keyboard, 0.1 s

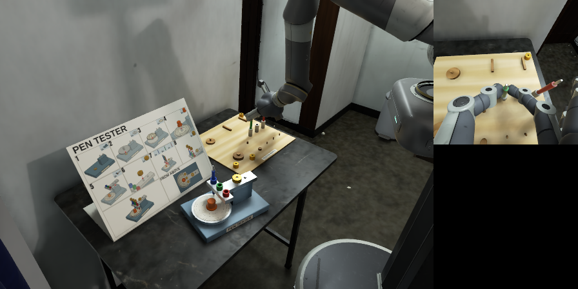R 147 638 1132, -44 71 56, 78 0 62, 4, tips 0 -16 175, 30 120 161, 0 12 178, -30 120 161. Base. Camera 745, 0 57 82, 100 1 0

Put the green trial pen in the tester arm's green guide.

> r6 x4 thumb 0 1 0 index 0 -3 2 ring 0 -2 1
